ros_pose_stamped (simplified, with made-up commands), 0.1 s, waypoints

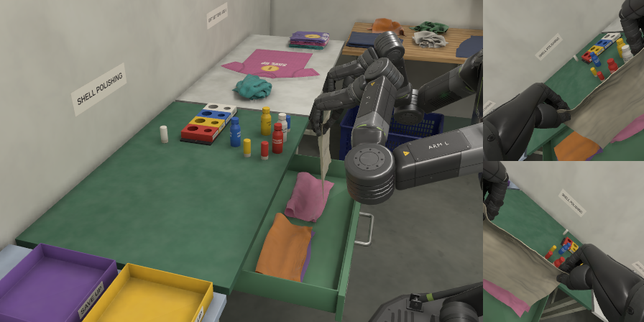R 463 -178 1003, 21 2 -98, 97 9 21, 0, tips 15 42 125, 22 52 126, 4 51 126, -13 47 122, -27 49 110. L 465 23 1002, 21 -2 -98, -97 10 -21, 0, tips 16 -42 125, 22 -54 126, 4 -52 127, -13 -47 122, -28 -49 110. Base. Camera 327 1164 1553, 27 -83 -50, -95 -30 -1
right_pose: {position: {x: 0.4628, y: -0.1776, z: 1.0025}, orientation: {x: 0.669, y: 0.735, z: 0.080, w: 0.070}}
right_gripper: {position: 0.0000}
right_thumb: {thumb_x: 0.0148, thumb_y: 0.0416, thumb_z: 0.1251}
right_index: {index_x: 0.0219, index_y: 0.0521, index_z: 0.1262}
right_middle: {middle_x: 0.0044, middle_y: 0.0510, middle_z: 0.1258}
right_ring: {ring_x: -0.0125, ring_y: 0.0469, ring_z: 0.1219}
right_little: {little_x: -0.0271, little_y: 0.0491, little_z: 0.1095}
left_pose: {position: {x: 0.4645, y: 0.0228, z: 1.0020}, orientation: {x: -0.666, y: 0.739, z: -0.075, w: 0.071}}
left_gripper: {position: 0.0000}
left_thumb: {thumb_x: 0.0160, thumb_y: -0.0419, thumb_z: 0.1253}
left_index: {index_x: 0.0216, index_y: -0.0537, index_z: 0.1263}
left_middle: {middle_x: 0.0042, middle_y: -0.0519, middle_z: 0.1267}
left_ring: {ring_x: -0.0126, ring_y: -0.0474, ring_z: 0.1219}
left_little: {little_x: -0.0281, little_y: -0.0488, little_z: 0.1096}
base: {forward: 0.0000, left: 0.0000, turn_left: 0.000}

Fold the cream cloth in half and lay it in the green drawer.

right_pose: {position: {x: 0.4509, y: -0.1927, z: 0.9898}, orientation: {x: 0.670, y: 0.735, z: 0.079, w: 0.070}}
right_thumb: {thumb_x: 0.0168, thumb_y: 0.0576, thumb_z: 0.1189}
right_index: {index_x: 0.0203, index_y: 0.0412, index_z: 0.1221}
right_middle: {middle_x: 0.0047, middle_y: 0.0463, middle_z: 0.1234}
right_ring: {ring_x: -0.0125, ring_y: 0.0474, ring_z: 0.1218}
right_little: {little_x: -0.0272, little_y: 0.0490, little_z: 0.1095}
left_pose: {position: {x: 0.4527, y: 0.0071, z: 0.9899}, orientation: {x: -0.664, y: 0.737, z: -0.093, w: 0.084}}
left_gripper: {position: 0.0001}
left_thumb: {thumb_x: 0.0166, thumb_y: -0.0573, thumb_z: 0.1200}
left_index: {index_x: 0.0198, index_y: -0.0437, index_z: 0.1232}
left_middle: {middle_x: 0.0046, middle_y: -0.0461, middle_z: 0.1238}
left_ring: {ring_x: -0.0126, ring_y: -0.0474, ring_z: 0.1220}
left_little: {little_x: -0.0278, little_y: -0.0496, little_z: 0.1096}
base: {forward: -0.0001, left: -0.0002, turn_left: 0.000}
